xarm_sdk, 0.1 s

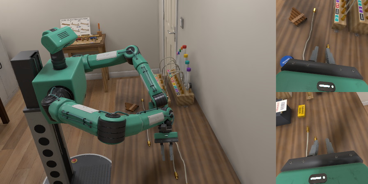R 591 -403 93, -2 -65 -76, -100 1 2, 26. L 590 6 94, -1 65 -76, 100 0 0, 26. Base. Camera 462 -1214 921, 1 87 -49, 100 -5 -6
right.set_servo_cartesian([590.9, -402.7, 93.1, 178.6, -40.4, -89.8])
right.set_gripper_position(203)
left.set_servo_cartesian([590.1, 6.3, 93.7, -179.7, -40.8, 90.1])
left.set_gripper_position(202)
base.move(0.0, 0.0, 0.0)

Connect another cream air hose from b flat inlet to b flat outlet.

right.set_servo_cartesian([615.4, -401.4, 66.6, 178.9, -40.4, -89.7])
left.set_servo_cartesian([614.1, 6.5, 67.1, -180.3, -41.0, 90.8])
base.move(-0.1, 0.3, 0.0)
